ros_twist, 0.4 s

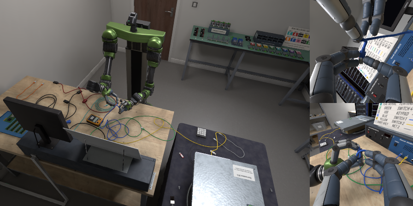R 667 62 1081, 50 79 -35, 84 -54 0, 16, tips 0 -17 146, 12 16 147, -12 16 146. L 696 115 1073, 82 -19 55, 47 -34 -82, 7, tips 0 12 128, 12 -12 130, -12 -12 130. Base. Camera 1581 526 2107, -70 -11 -70, -24 97 8

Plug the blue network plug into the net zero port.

right_twist: {linear: {x: 0.000, y: 0.000, z: 0.000}, angular: {x: 0.00, y: 0.00, z: 0.00}}
right_gripper: {position: 0.015}
right_thumb: {thumb_x: 0.000, thumb_y: 0.001, thumb_z: -0.003}
right_index: {index_x: 0.000, index_y: 0.000, index_z: 0.000}
right_middle: {middle_x: 0.000, middle_y: 0.000, middle_z: 0.000}
left_twist: {linear: {x: 0.000, y: 0.000, z: 0.000}, angular: {x: 0.00, y: 0.00, z: 0.00}}
left_gripper: {position: 0.000}
left_thumb: {thumb_x: 0.000, thumb_y: 0.000, thumb_z: 0.000}
left_index: {index_x: 0.000, index_y: 0.000, index_z: 0.000}
left_middle: {middle_x: 0.000, middle_y: 0.000, middle_z: 0.000}
cmd_vel: {linear: {x: -0.004, y: 0.276}, angular: {z: -0.004}}
